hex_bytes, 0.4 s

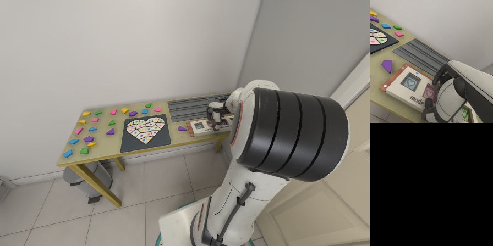R 157 576 588, -9 100 -1, -20 0 98, 28, tips 24 32 154, 24 101 156, 9 62 104, -14 58 90, -31 57 81. Base. Camera 603, 0 69 72, 100 0 0

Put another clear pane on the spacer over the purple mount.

8008097EA800800800C9E8008008008008008008007FF8108007FF81E8077F281F800800800
